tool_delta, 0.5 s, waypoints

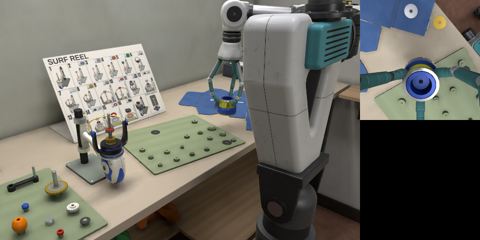R 168 373 1054, 0 100 0, -45 0 -89, 48, tips 0 -28 199, 27 16 199, -27 16 199. Camera 486, 0 39 92, 100 -1 0

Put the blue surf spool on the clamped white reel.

R443686425500500492485t500518495i474484491m526484491
